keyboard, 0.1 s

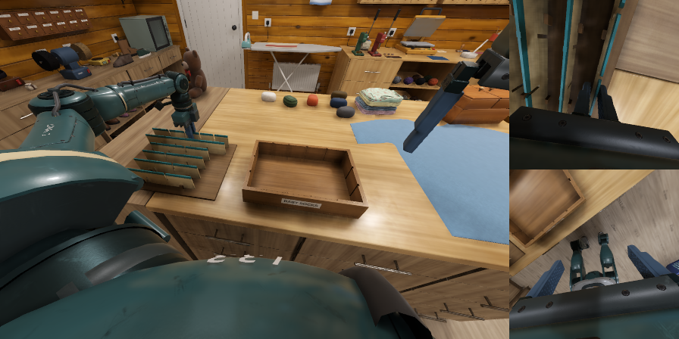R 250 128 142, 0 100 0, 85 0 -52, 110. L -257 408 588, 0 100 -1, 17 1 98, 14. Base. Head 32 46. Camera 457, 0 72 70, 100 0 0

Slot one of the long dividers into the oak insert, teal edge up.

L> x14
